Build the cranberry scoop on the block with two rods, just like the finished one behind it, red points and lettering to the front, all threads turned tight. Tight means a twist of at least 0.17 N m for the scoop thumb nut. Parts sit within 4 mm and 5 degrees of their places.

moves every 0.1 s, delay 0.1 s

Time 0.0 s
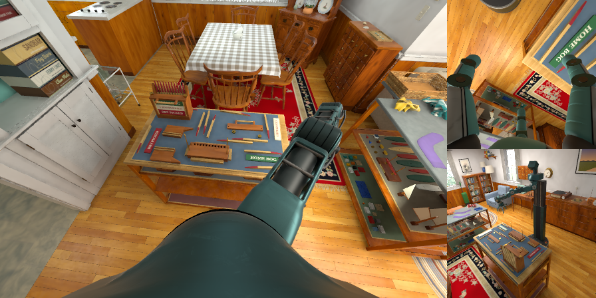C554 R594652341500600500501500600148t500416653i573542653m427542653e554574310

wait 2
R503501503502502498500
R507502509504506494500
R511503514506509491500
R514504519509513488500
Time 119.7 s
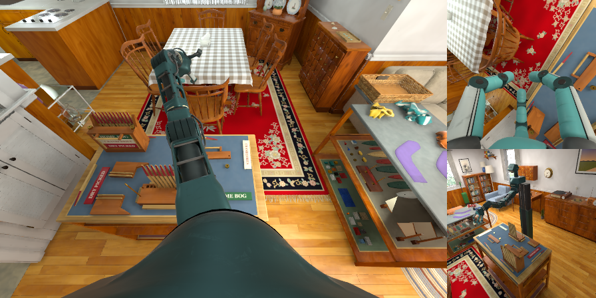C554 R457602429507583555490556418032t500475653i521512652m479512652e472585323

R500511500e500512500
R500514500e500515500
R500518500e501518500
R500522500e501521500
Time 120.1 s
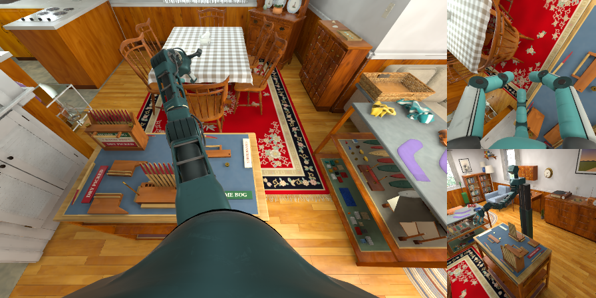C554 R457602428507583555490556418032t500475653i521512652m479512652e472586323

R500525500e501524499
R500527500e501525499
R500524500e501523500
R500521500e500521500
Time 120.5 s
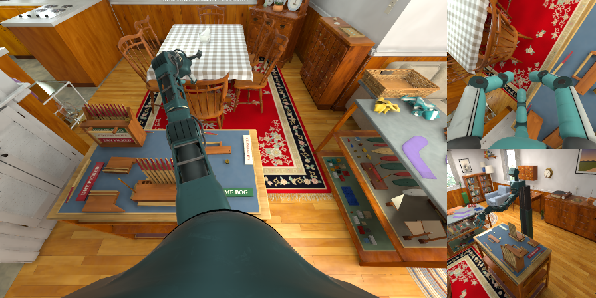C554 R457604428507583555490556418032t500475653i521512652m479512652e472587323

R500520500e500521500
R500522500e501522500
R500521500e501521500
R500521500e501521500
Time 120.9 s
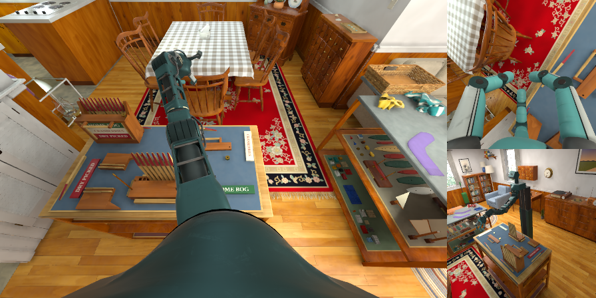C554 R457604429507583555490556418032t500475653i521512652m479512652e472587323

R500519500e500521500
R500521500e500522500
R500521500e501522500
R500523500e501523500
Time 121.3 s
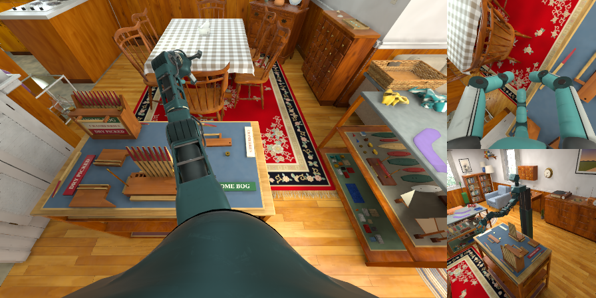C554 R457603429507583555490556418032t500475653i521512652m479512652e472587323

R500523500e501523500
R500524500e501523500
R500521500e501522500
R500521500e501522500
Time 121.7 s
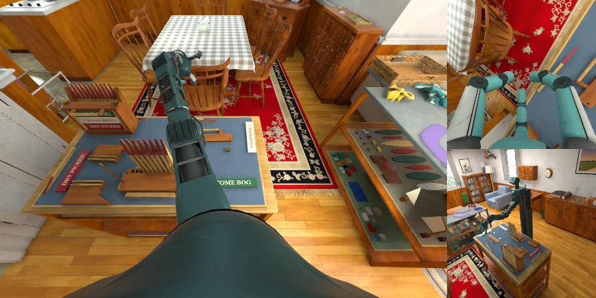C554 R457604429507583555490556418032t500475653i521512652m479512652e472587323

R500521500e501522500
R500522500e501522500
R500523500e501523500
R500523500e501523500
